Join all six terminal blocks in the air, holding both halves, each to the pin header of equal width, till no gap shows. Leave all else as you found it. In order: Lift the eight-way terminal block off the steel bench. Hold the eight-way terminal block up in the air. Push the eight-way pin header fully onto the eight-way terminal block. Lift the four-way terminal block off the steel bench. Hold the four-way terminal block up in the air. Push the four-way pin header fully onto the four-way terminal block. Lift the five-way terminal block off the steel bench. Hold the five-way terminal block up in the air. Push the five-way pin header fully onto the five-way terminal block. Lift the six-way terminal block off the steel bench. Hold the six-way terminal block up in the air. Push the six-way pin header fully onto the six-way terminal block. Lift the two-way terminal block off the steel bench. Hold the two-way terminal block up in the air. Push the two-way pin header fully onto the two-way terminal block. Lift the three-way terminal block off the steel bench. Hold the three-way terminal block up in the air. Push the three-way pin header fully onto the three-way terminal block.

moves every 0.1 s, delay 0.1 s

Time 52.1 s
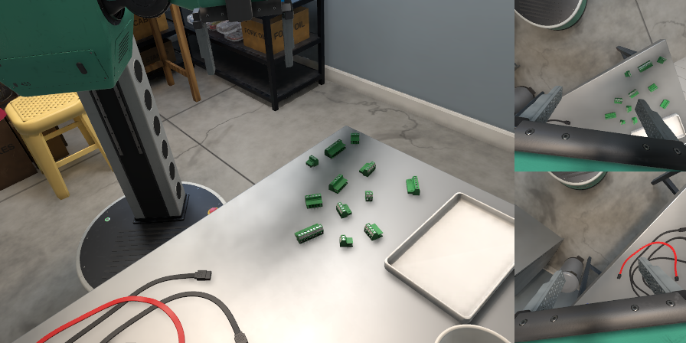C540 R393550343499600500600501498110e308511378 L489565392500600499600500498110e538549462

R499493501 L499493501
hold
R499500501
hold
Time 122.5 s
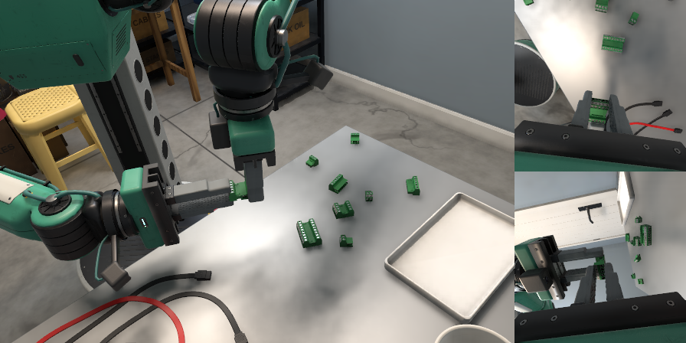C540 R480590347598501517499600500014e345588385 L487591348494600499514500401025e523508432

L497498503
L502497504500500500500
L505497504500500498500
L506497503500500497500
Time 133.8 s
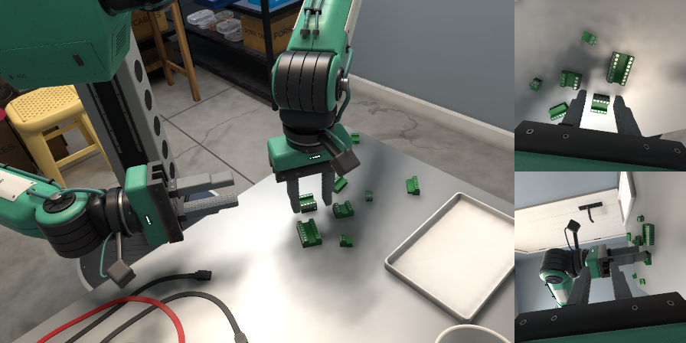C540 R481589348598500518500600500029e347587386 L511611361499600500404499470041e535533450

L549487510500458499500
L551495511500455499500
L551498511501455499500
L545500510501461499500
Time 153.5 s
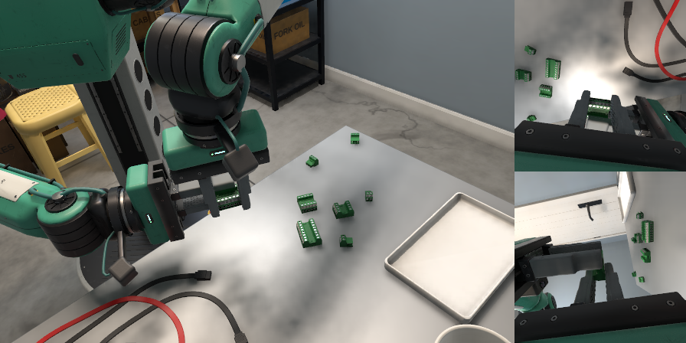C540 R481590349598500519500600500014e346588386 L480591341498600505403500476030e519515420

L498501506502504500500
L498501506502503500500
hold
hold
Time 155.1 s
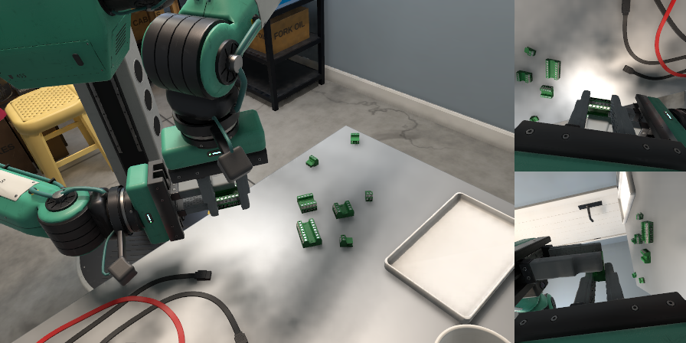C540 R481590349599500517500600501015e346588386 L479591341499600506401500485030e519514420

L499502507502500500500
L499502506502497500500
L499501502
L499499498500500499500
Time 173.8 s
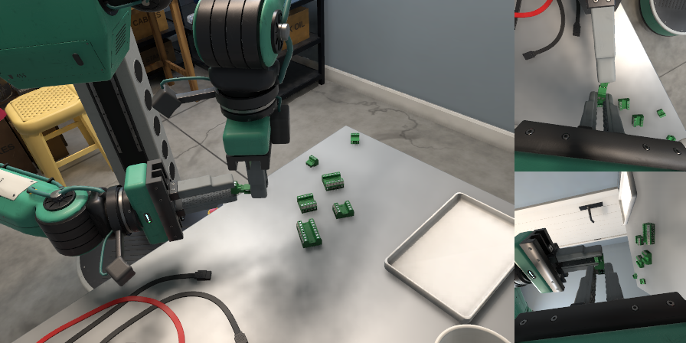C540 R481589348598500517500600500014e346588386 L490590347499600500509500600010e511492427

L491500502500500503500
L490500502500500503500
L489500503500500503500
L488500503501500504500
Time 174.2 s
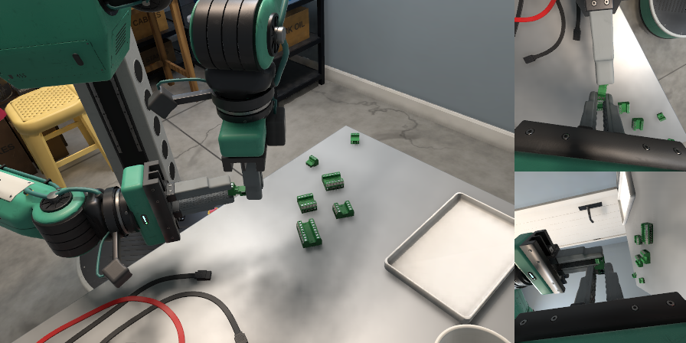C540 R480589348598500517500600500014e345588386 L488590347497600500508500600010e511492427

L487501503501501504500
hold
hold
L491499503501500503500
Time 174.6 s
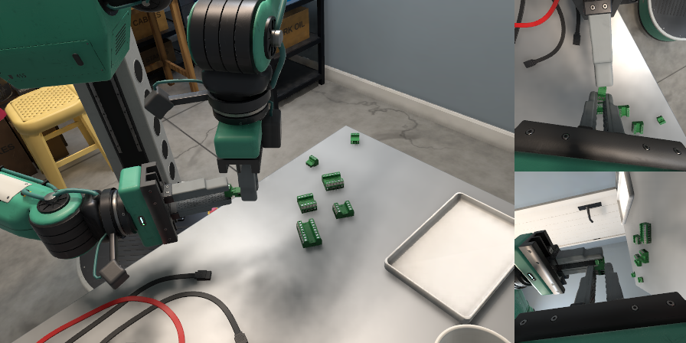C540 R479590348598501518499600500014e344588385 L486591347495600500509500600010e511493427

hold
L494500502
hold
L497499502500500501500
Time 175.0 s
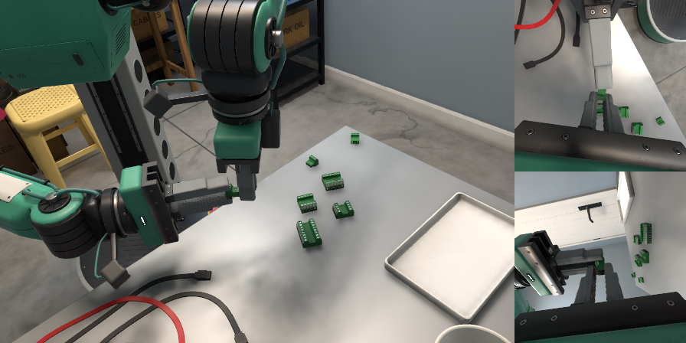C540 R479590348598500517499600500014e345588385 L486591347494600501509500600010e511493426

L501498502500500500500
L504497502499500498500
L505497502499500496500
hold
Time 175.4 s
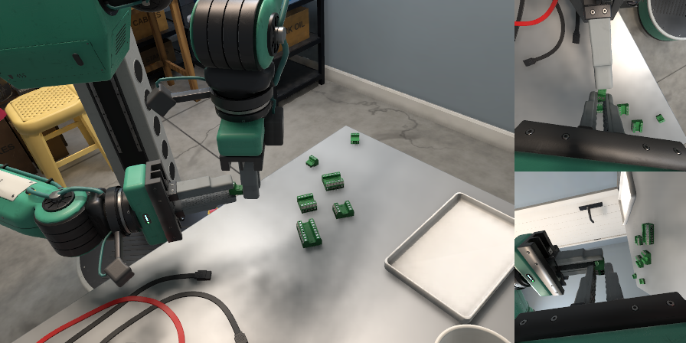C540 R481589348599500517500600500014e346588386 L488590347497600500509500600010e511492427

L499499501
hold
hold
hold
R499498502500500500515
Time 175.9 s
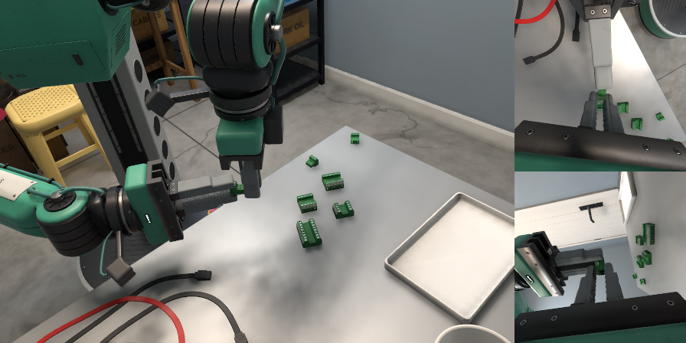C540 R481589348599500517500600500014e346588386 L488590347497600500509500600010e511492427

hold
hold
hold
L503498500
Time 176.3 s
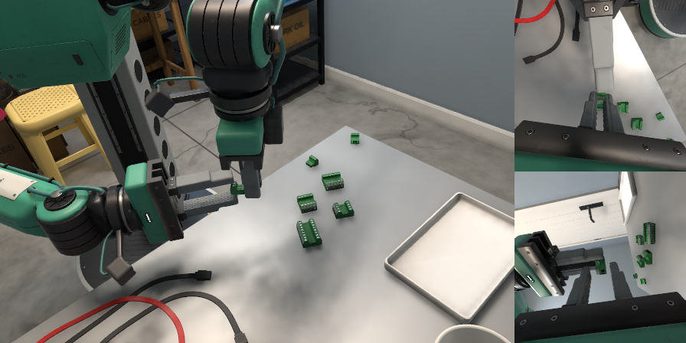C540 R481589348599500517500600500029e346588386 L488590347498600500509500600010e511492427

R499499501 L510498500
L521503498
L535510496
L544517494500500499500
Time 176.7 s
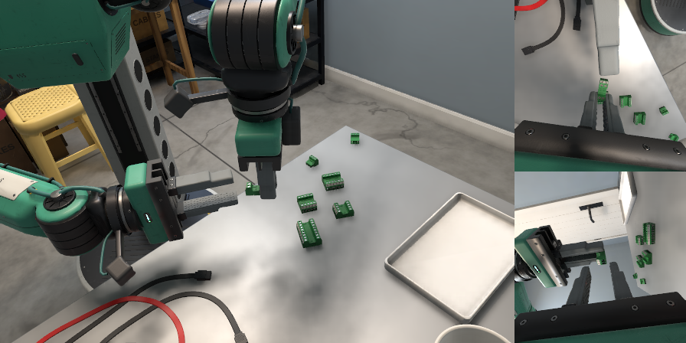C540 R481589348599500517500600500029e346588386 L497592346497600500509500600010e514496428

L547523493e508520492
L544528493499500498500e506521489
L539530493499500497500
L530531496
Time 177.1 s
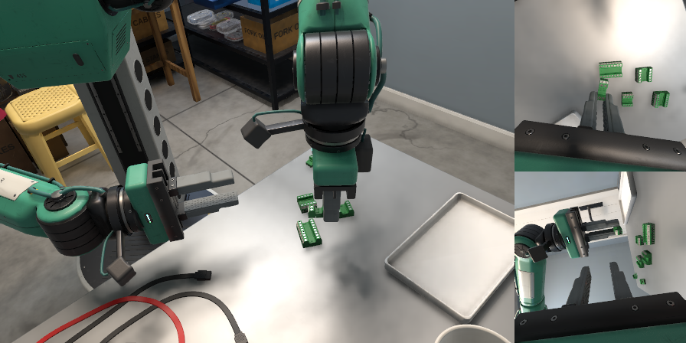C540 R481589348599500517500600500029e346588386 L518605343499600500509500600010e518505425

L517529498
L507523500
L502515501
L499507501
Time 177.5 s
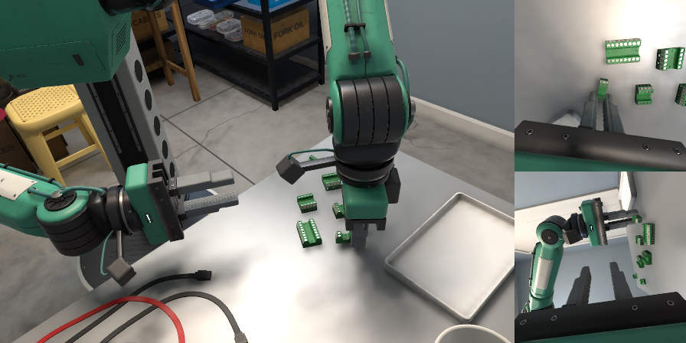C540 R481589348599500517500600500029e346588386 L523616342500600500509500600010e519511422

hold
L499499501
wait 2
L499499501500500500520
hold
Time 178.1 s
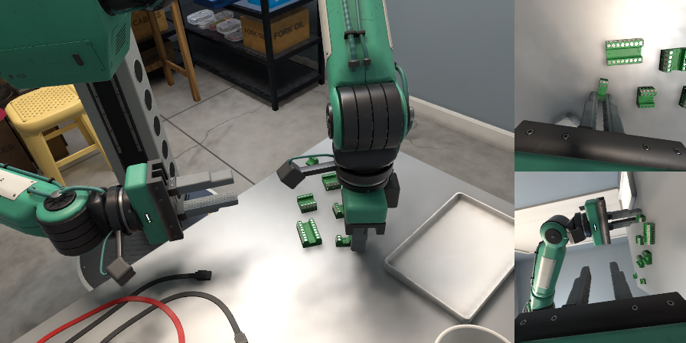C540 R481589348599500517500600500029e346588386 L523617342500600500509500600010e519512422

hold
hold
L499493502
L499484502500502500500
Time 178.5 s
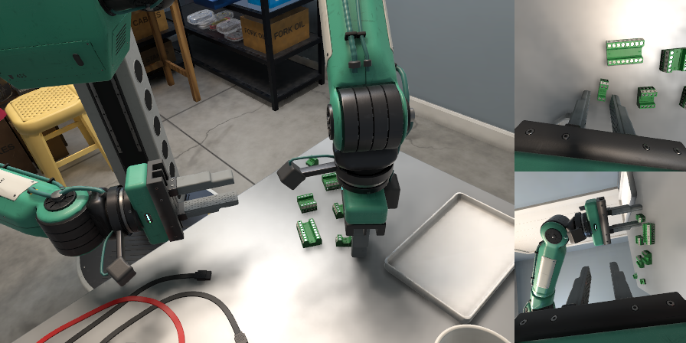C540 R481589348599500517500600500029e346588386 L523617342500600500509500600030e519511422

L497479508500512500500
L493478520500527500500
L492481528500539500500e514498529
L491488531500545500500
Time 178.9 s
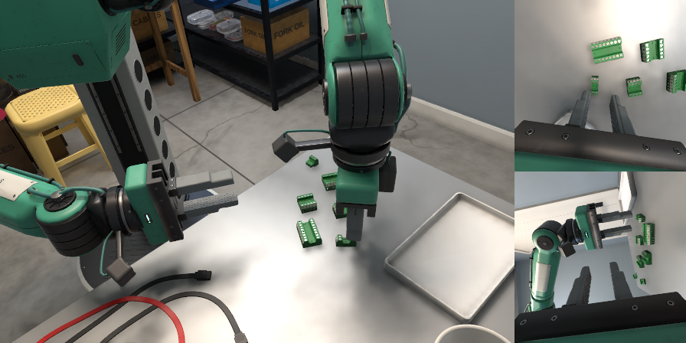C540 R481589348599500517500600500029e346588386 L521607349500600500545500589030e523509433

L491494533500547500500
L491496533501547500500
L490497532501547500500e514516529
L490498533501547500500e513517530
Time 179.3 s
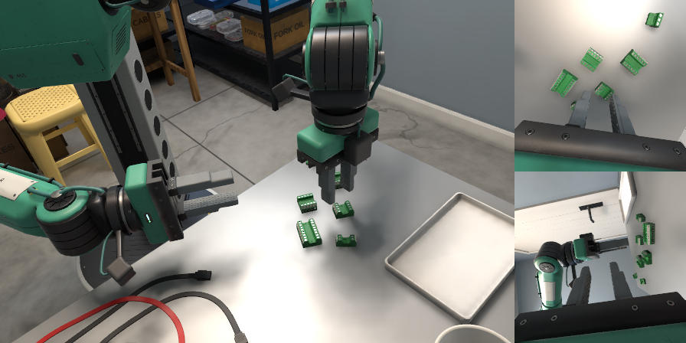C540 R481589348599500517500600500029e346588386 L517606361500600499589500545030e531515449

L491498533501547500500e511516530
L491498533500546501500e506507527
L491499533501546500500e501494523
L491500532501545500500e498486519
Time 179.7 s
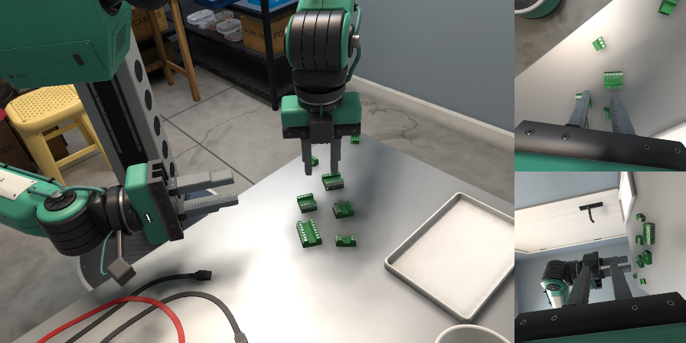C540 R481589348599500517500600500029e346588386 L513606375500600499597500475030e533517462

L492501528501540500500
R499499501 L494502523500533500500
L495505517500524500500
L497506511500514500500
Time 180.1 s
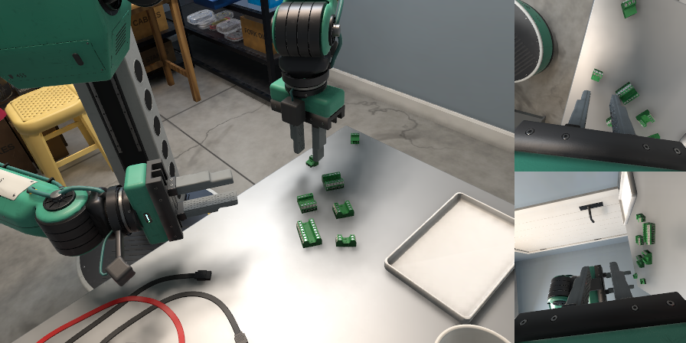C540 R481589348599500517500600500029e346588386 L509608387500600499565499424030e531511468

L498505505501506500500
hold
L499499501500500500500
hold
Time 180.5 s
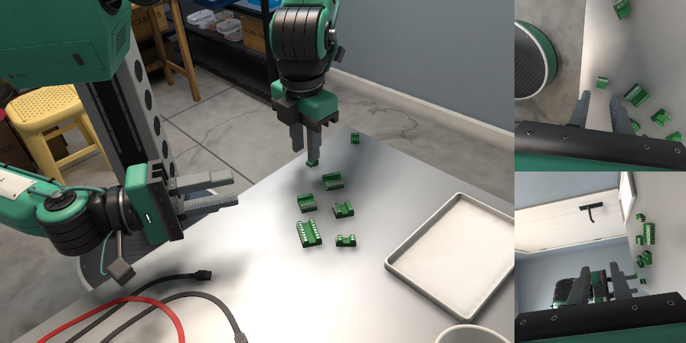C540 R481589348599500517500600500029e346588386 L509609388500600500561500421030e532512468

hold
L499504502500501500500
L500509502500502500500
L500513501
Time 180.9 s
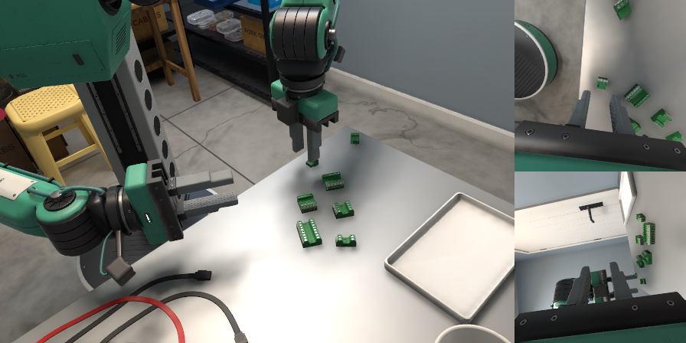C540 R481589348599500517500600500029e346588386 L509611388500600500559500420030e532513468

L499514501500501500500
L499511501
L499506501
L499502501
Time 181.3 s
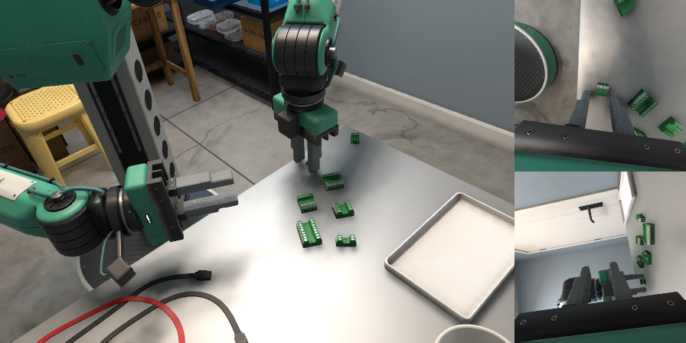C540 R481589348599500517500600500029e346588386 L509617388500600500559501419030e533517466

hold
hold
L500499502499500500470
hold
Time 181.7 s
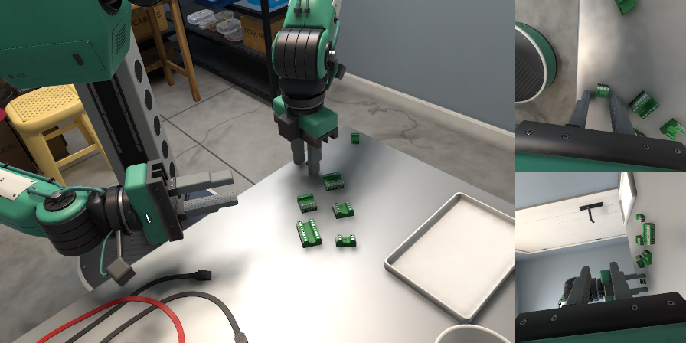C540 R481589348599500517500600500029e346588386 L509617388500600500559500419022e533516466

L499498501
hold
L499497501
L499489501500499500500
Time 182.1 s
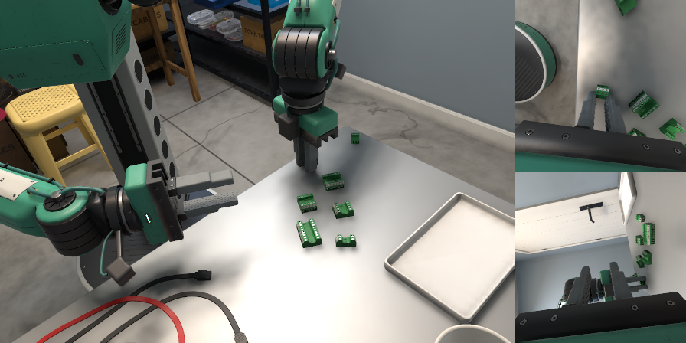C540 R481589348599500517500600500029e346588386 L509617388500600500559500419014e533516466

L498480498501495500500
L495472489501480500500
L492470480500465499500e501503491
L491475476500456499500e501507483
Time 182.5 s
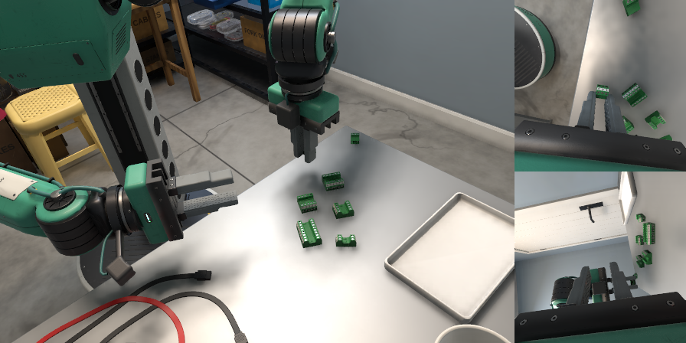C540 R481589348599500517500600500029e346588386 L507606383500600500580500440014e532515465

L491481474500452500500e501510479
L491485473500451500500e498503475
L490487473499451499500e492489471
L490487474499451499500e487478470
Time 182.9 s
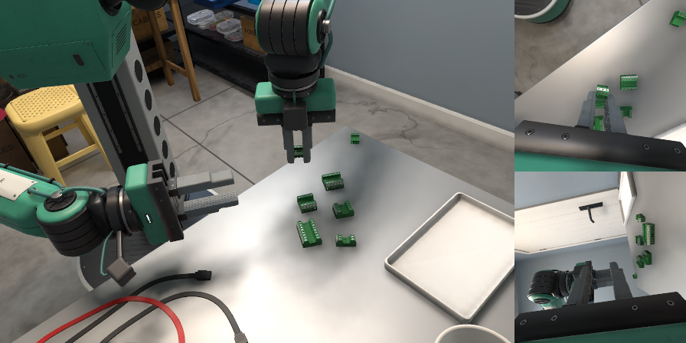C540 R481589348599500517500600500029e346588386 L504599371500600501599499511014e531514454

L489487473499451500500e483474468
L489488473499451500500e480474468
L489489474499451500500
L488488474499452500500
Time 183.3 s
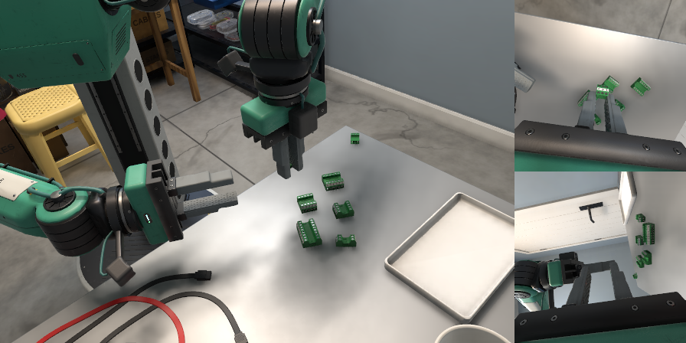C540 R481589348599500517500600500029e346588386 L500594358500600500565500576014e523502441

L487488475499454499500
L485491479499461499500
L483493485500469500500
L484495493500482500500
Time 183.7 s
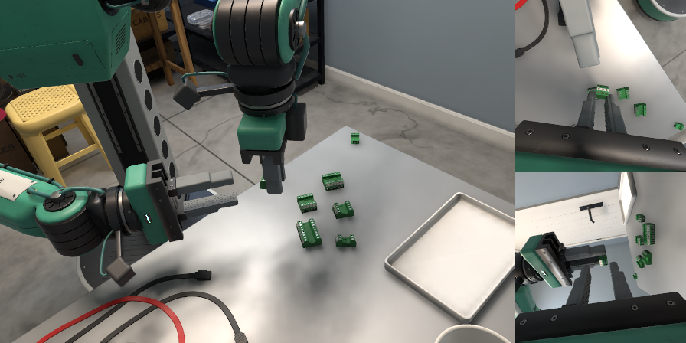C540 R481589348599500517500600500029e346588386 L494591348500600501510499600014e513494429

L487497499499493500500
L492498501
L497498501
hold
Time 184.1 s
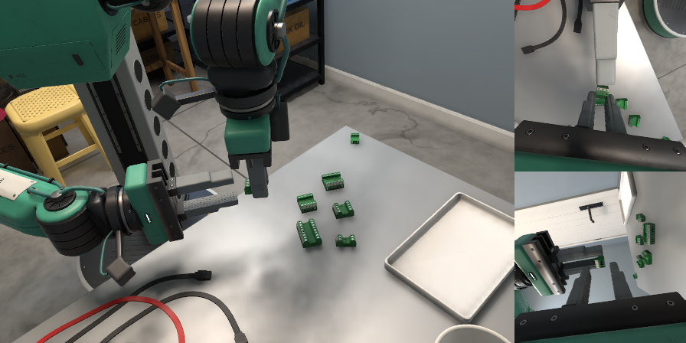C540 R481589348599500517500600500029e346588386 L490590348500600500504500600014e511492428

hold
R504498500
R509498500
R510498501
R508499501
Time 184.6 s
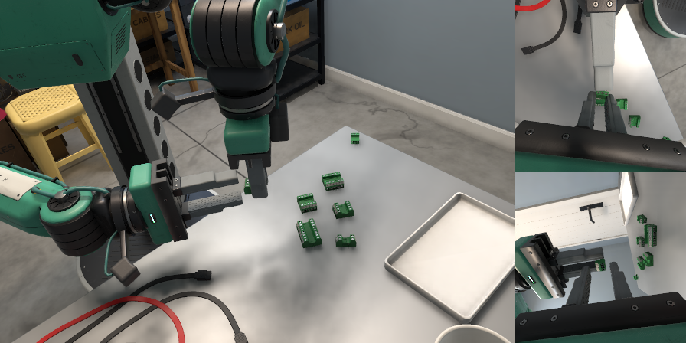C540 R484589348599500517500600500029e351586387 L490590348500600500504500600014e511492428

hold
hold
hold
R499498501499500501471
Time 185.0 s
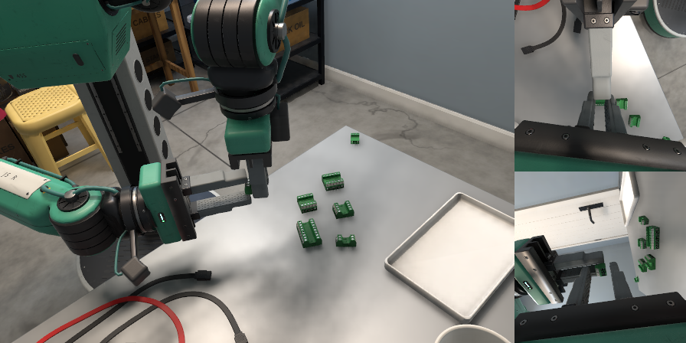C540 R486589348599500517500600500029e352586388 L490590348500600500504500600014e511492428

hold
R499499501500500500500
hold
hold
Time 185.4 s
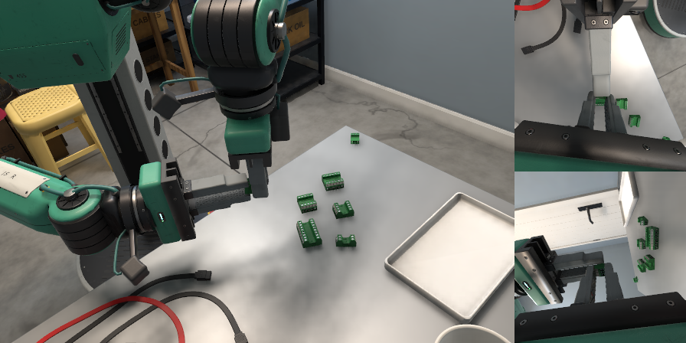C540 R486589348598501517500600500014e352586388 L490590348500600500504500600014e511492428

hold
L499499501500500500516
hold
hold
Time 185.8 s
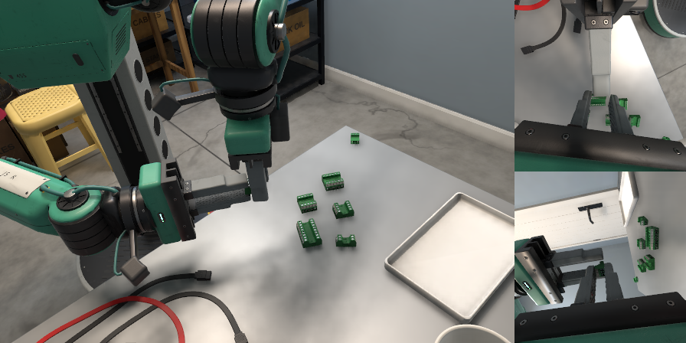C540 R486589348599500517500600500014e352586388 L490590348500600500504500600030e511492428

R499498502
R496498502 L503499502500499500500
R491499502e492499496 L511499504500497500500
R488499502 L520501513500491500500e507501511
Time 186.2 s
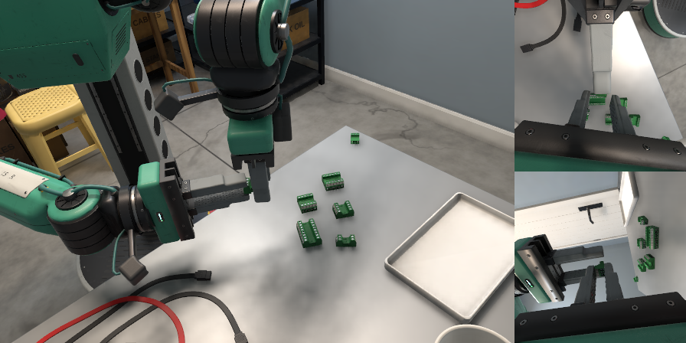C540 R484589348599500517500600500014e350586386 L493590348500600500501500600030e512493429

R489499502 L528505528500481499500
R492499502 L533508540500473499500
R496499502 L535510547500468500500
L534511549500466500500e509495537
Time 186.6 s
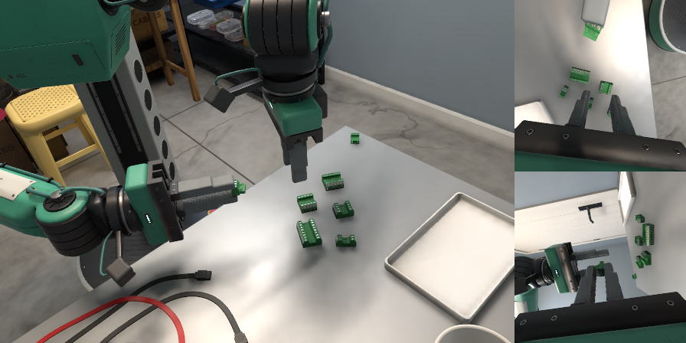C540 R481589348599500517500600500014e346586385 L506594364500600500464500593030e518492444

L533512550500466499500e502489533
L532511550501466499500e498488529
L532511550501465499500e495487525
L532512549500466499500e494487521
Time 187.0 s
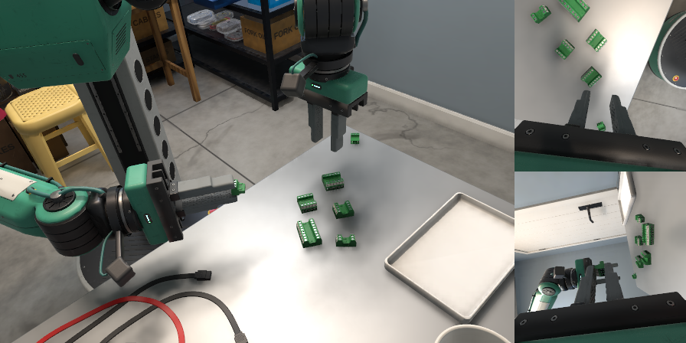C540 R481589348598500517500600500014e346587385 L521600386500600500422500562030e517487459

L530512548500468499500
L527511542501471499500
L521510534501476500500
L515509523500484499500
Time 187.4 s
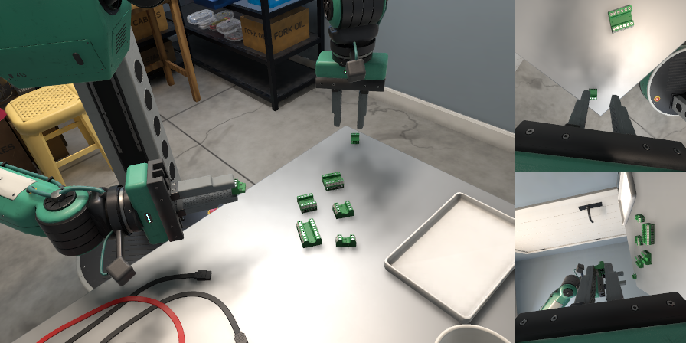C540 R481589348598500517500600500014e346586385 L532606404499600500403499523030e515483466

L508509513500492499500
L502506506501497500500
L500502503
hold
